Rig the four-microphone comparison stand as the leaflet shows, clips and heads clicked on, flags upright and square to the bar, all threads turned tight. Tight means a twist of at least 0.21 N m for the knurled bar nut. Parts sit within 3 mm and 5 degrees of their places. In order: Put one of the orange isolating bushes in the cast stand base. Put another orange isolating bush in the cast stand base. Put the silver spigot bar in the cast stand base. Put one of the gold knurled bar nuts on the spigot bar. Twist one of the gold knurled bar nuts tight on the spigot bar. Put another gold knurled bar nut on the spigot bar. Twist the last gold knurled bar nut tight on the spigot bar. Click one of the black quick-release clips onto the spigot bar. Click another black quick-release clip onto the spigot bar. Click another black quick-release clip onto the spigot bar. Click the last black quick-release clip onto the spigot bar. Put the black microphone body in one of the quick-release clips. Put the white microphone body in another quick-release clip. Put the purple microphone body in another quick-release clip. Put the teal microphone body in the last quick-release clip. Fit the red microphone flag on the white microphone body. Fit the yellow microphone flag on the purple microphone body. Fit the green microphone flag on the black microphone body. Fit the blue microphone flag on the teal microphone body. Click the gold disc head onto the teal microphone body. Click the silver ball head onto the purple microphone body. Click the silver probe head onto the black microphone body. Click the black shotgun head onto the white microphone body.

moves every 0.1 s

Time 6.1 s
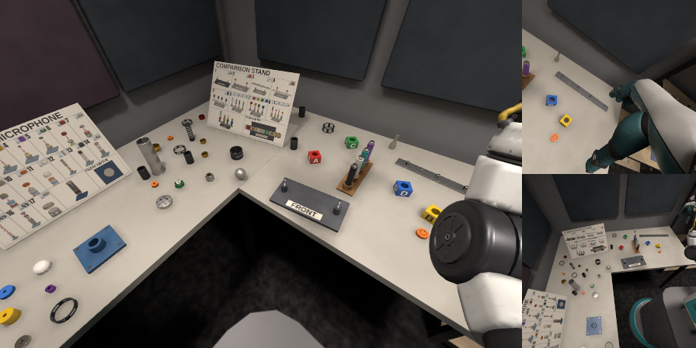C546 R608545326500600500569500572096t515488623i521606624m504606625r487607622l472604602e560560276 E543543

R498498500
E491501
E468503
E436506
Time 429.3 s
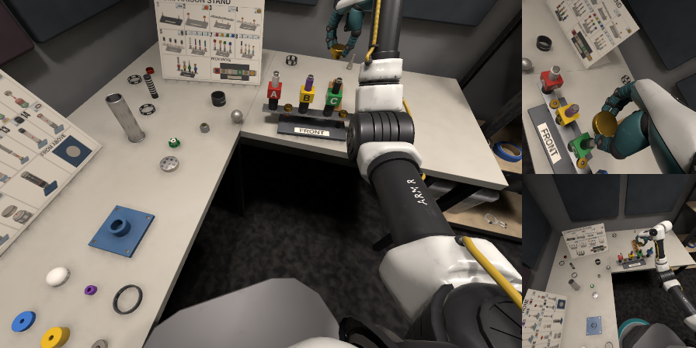C555 R552565399500600500456500590034t515521624i523570626m506570625r490543556l478542551e555571322 E482548

R511500496500506500500
R524503495500511500500
R536506494500516500500
R542507494500519500500
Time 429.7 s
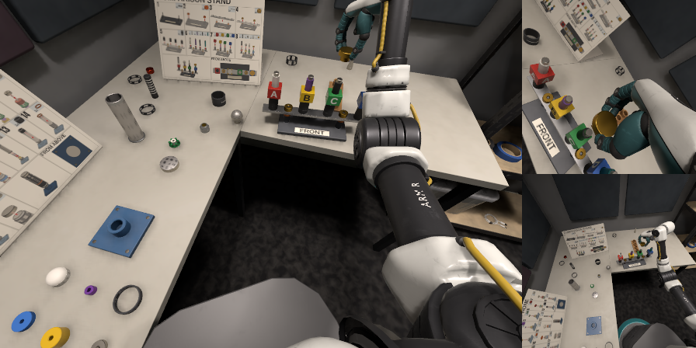C555 R560567398500600500467500594034t515521624i523570626m506570625r490543556l478542551e560573320 E482548

R545508494500521500500
R545508494500521500500
R543509494500520500500
R540511494500519499500
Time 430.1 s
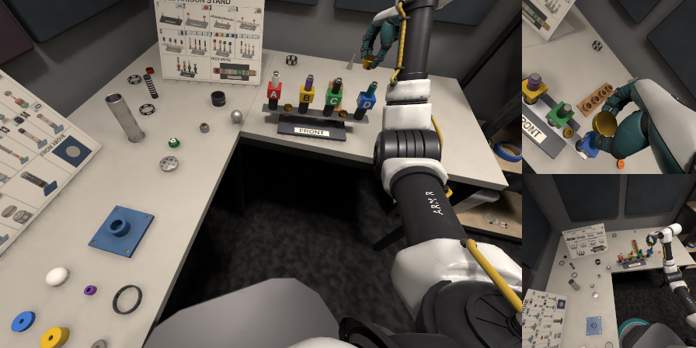C555 R576571396499600500494500600034t515521624i523570626m506570625r490543556l478542551e569577316 E482548

R529516495500514499500
R515520497
R503514498500502500500
R500506499
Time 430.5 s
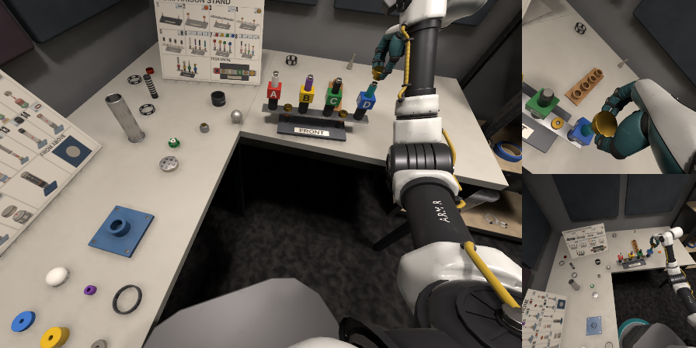C555 R584578395500600499506501600034t515521624i523570626m506570625r490543556l478542551e575581311 E482548

hold
hold
R499497498
R499499498501500500500
R500501498502500500500
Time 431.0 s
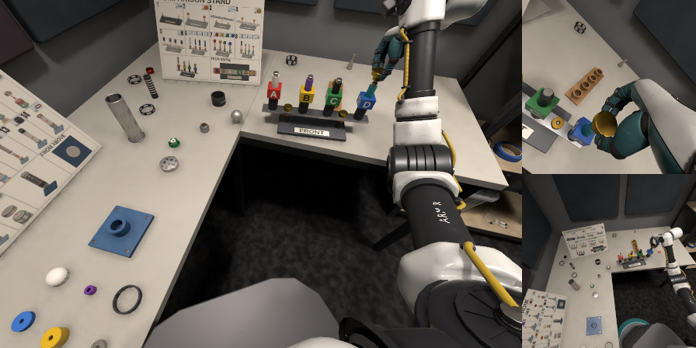C555 R584578395500600500507500600034t515521624i523570626m506570625r490543556l478542551e575581311 E482548

R500503498
R500503499
R499503499
R499504499
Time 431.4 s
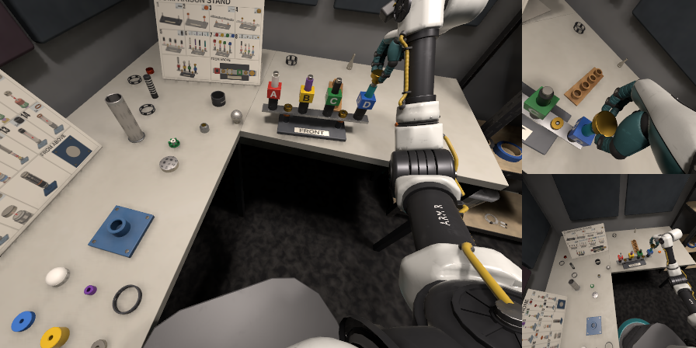C555 R585580396500600501507499600034t515521624i523570626m506570625r490543556l478542551e577583310 E482548

R499505498
R499504498
R499506499
R500509499
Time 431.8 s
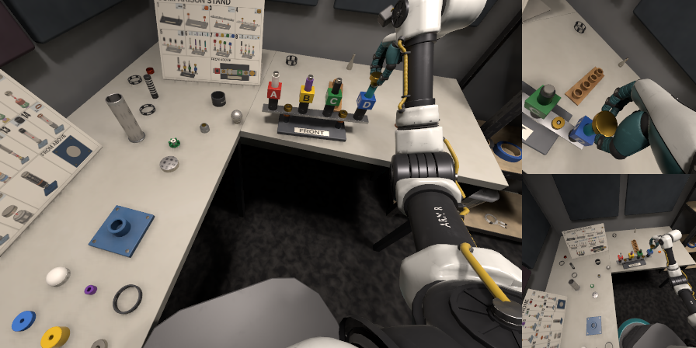C555 R585582396500600502507498600034t515521624i523570626m506570625r490543556l478542551e578584309 E482548

R500512499
R500514499
R499515499
hold
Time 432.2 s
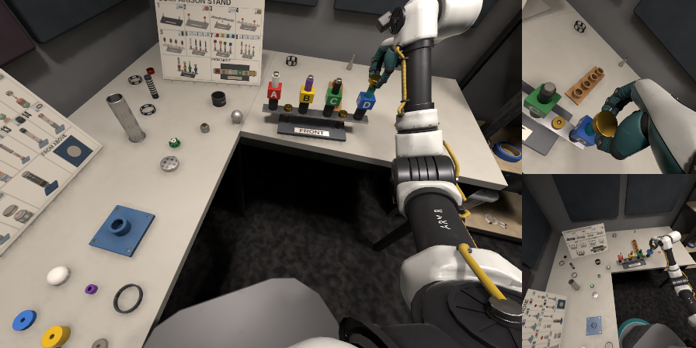C555 R585584396500600503507498600034t515521624i523570625m506570625r490543556l478542551e579585309 E482548

hold
hold
R500507500
R500503499
R499501499499500500500
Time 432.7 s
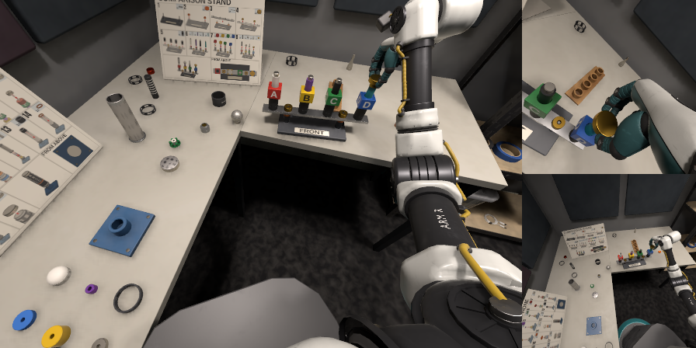C555 R585584396500600502507498600034t515521624i523570625m506570625r490543556l478542551e578585309 E482548

R499498499
R499495499
R499493498
R499493498
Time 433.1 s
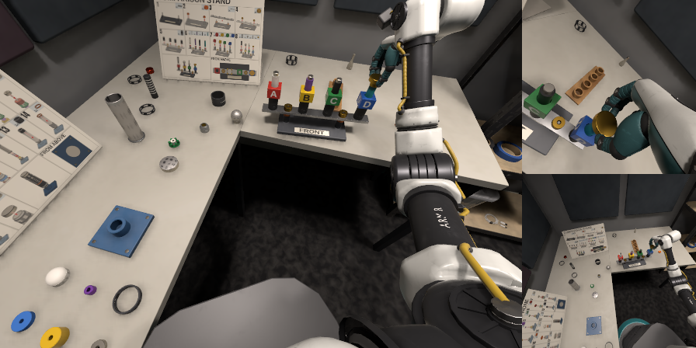C555 R585583396500600501507499600034t515521624i523570626m506570625r490543556l478542551e577584308 E482548

hold
R499498498
R499501498
hold
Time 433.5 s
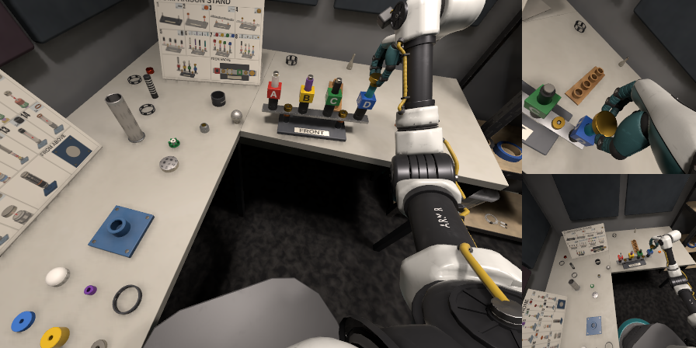C555 R585583395500600501507499600034t515521624i523570626m506570625r490543556l478542551e578584308 E482548

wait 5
R500497498
hold
hold
hold
Rt501520496i499490498m499490497
Rt500507499i500497499m500497499
Rt500499500i500501500m500501500
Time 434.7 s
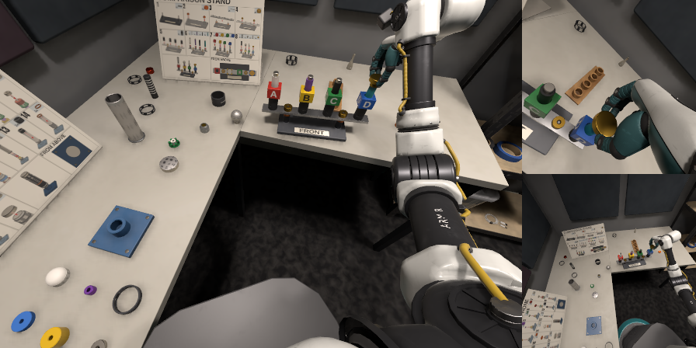C555 R585583395500600501507499600035t515521624i524570626m506570625r490543556l478542551e578584308 E482548

Rt500497500i500503500m501503500
Rt500495500i500505500m500505500
Rt500487500i500515500m500514500r500498504l500498503
Rt500490500i500512500m500512500r500499504l501497505
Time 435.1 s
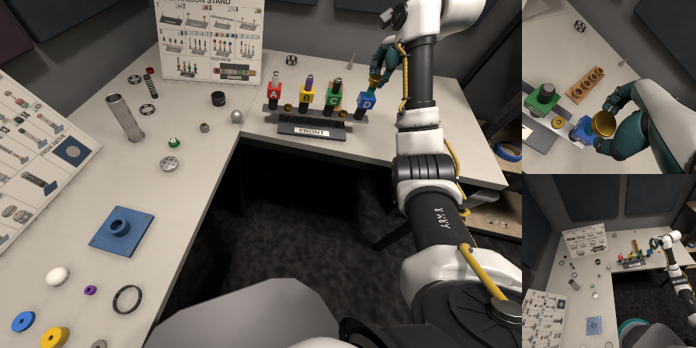C555 R585583395500600502507498600047t515515624i524577626m506577626r490543556l478542551e578584308 E482548

Rt500494500m500508500r500498507l500499503
Rr500500504l501499505
Rt500501500r500500504
Rr500500502l501499504
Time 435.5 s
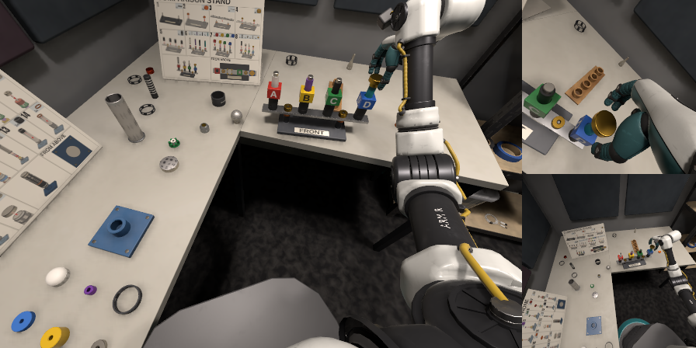C555 R585583395500600501507499600061t515509624i524585626m506585626r490541563l479539557e578584308 E482548

Rr500500502
R499496498
R499486498r500499501l500500501
R496475498r500499501
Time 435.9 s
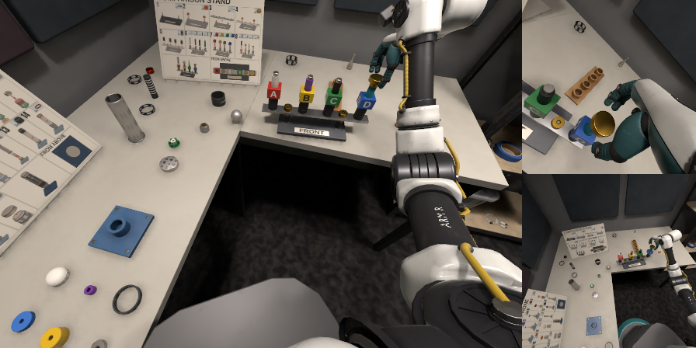C555 R585580395500600501507499600061t515509624i524585626m506585626r490541565l479539559e578584309 E482548

R482475500501498500500
R464483501500495500500
R449493503500492500500
R441496504500491500500
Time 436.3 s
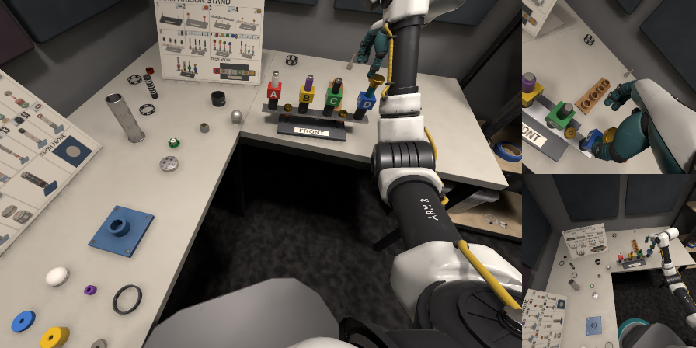C555 R571575396499600502500498600061t515509624i524585626m506585626r490540566l479539560e569582314 E482548

R438500505500491500500
R437500504500491499500
R437500504500491499500
R438500504500491500500
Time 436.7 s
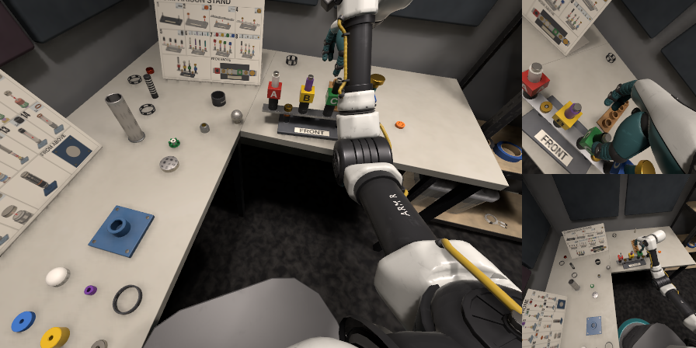C555 R548576399500600502488498599061t515509624i524585626m506585626r490540566l479539560e551583318 E482548

R439500505499491500500
R438500505500491500500
R438500504500491500500
R438500504500491500500
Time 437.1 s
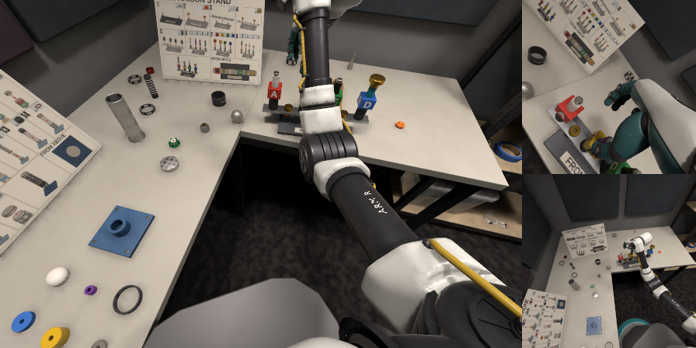C555 R524577401500600501476499597061t515509624i524585626m506585626r490540566l479539560e534581319 E482548

R438500504500491500500
R439500504500492500500
R438503504500491500500
R439507504500491500500
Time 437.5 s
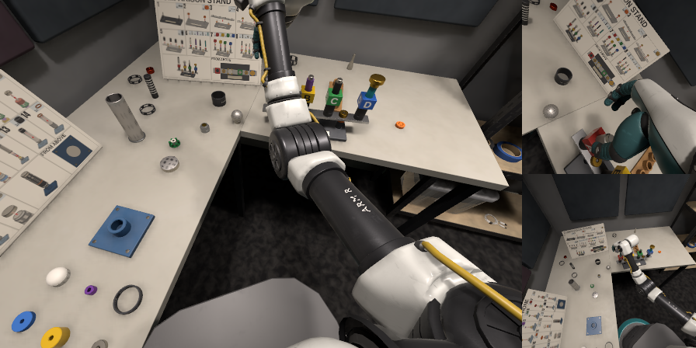C555 R501578403500600500465500594061t515509624i524585626m506585626r490540566l479539560e519576318 E482548

R445518504500492500500
R451530503501493500500
R464543502501495500500
R476552501501497500500
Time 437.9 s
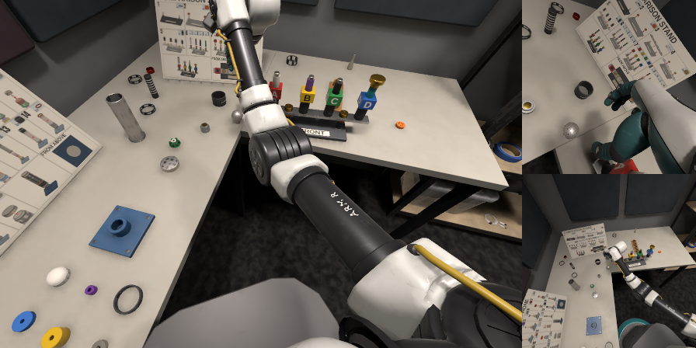C555 R484591405500600500457500590061t515509624i524585626m506585626r490540566l479539560e510576314 E482548

R488557500
R495557499500499500500
R499547499
R500535499
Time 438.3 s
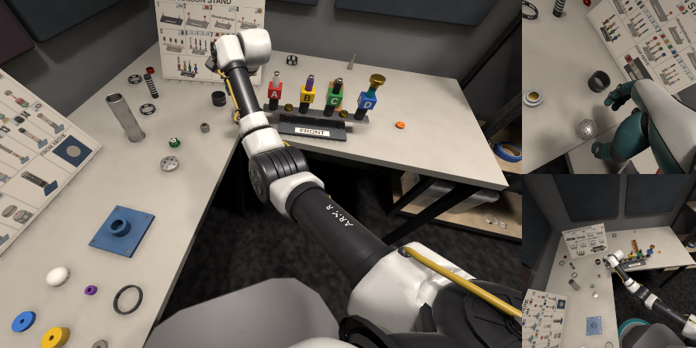C555 R482611405500600500456500590061t515509624i524585626m506585626r490540566l479539560e510585310 E482548

R500517499
R500506498
hold
hold
hold
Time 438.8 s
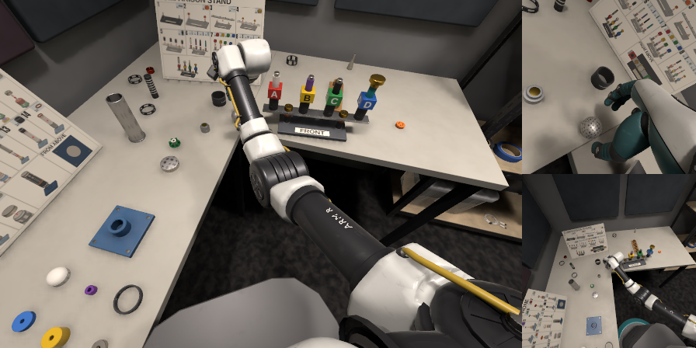C555 R482615405500600500456500590061t515509624i524585626m506585626r490540566l479539560e510588309 E482548

hold
hold
R499498500
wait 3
R500506498
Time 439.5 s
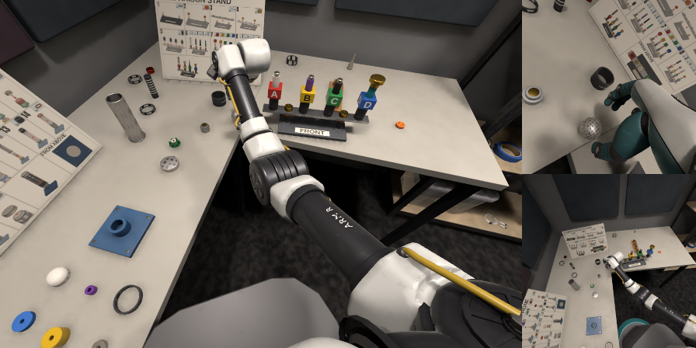C555 R482615406500600500456500590061t515509624i524585626m506585626r490540566l479539560e510587310 E482548

R500514498
R500521498
R499520498
R499519498
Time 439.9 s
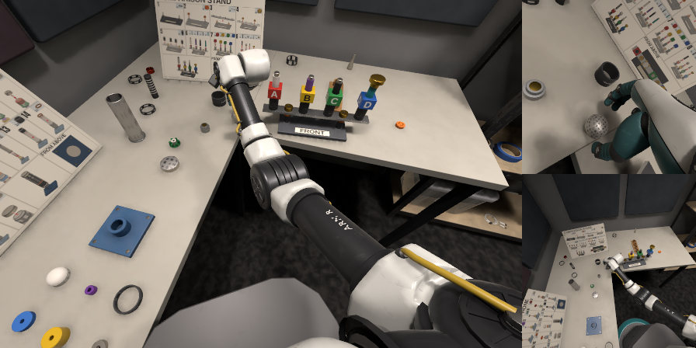C555 R482622405500600500456500590061t515509624i524585626m506585626r490540566l479539560e511590308 E482548

R499517498
R500509499
hold
hold
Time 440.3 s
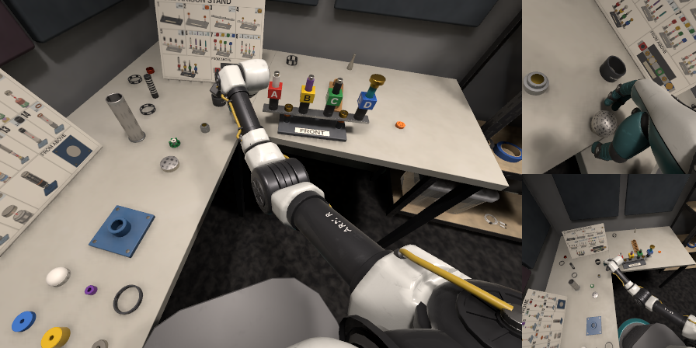C555 R482627405500600500456500590061t515509624i524585626m506585626r490540566l479539560e511591308 E482548

hold
Rt500505500i500496500m500495500
hold
Rt500505500i500496500m500495500
Rt500504500i500495500m500495500
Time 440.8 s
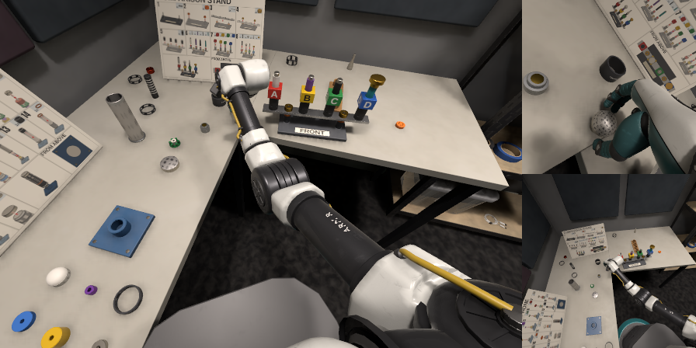C555 R482627405500600500456500590051t515514624i524581626m506580626r490540566l479539560e511591308 E482548

Rt500504500i500495500m500494500
Rt500504500i500495500m500494500
Rt500504500i500494500m500494500
Rt500504500i500494500m500494500
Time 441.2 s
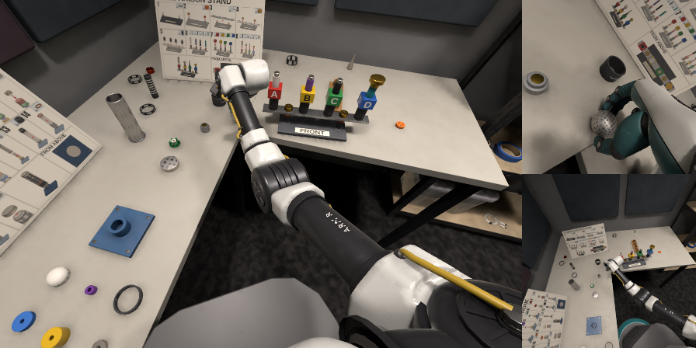C555 R482627405500600500456500590039t515519624i524574626m506572626r490540566l479539560e511591308 E482548

Rt500504500i500494500m500494500
Rt500504500i500494500m500497500
Rt500499500i500496500m500500499
Rt500507499i499496499m500496498l500500499
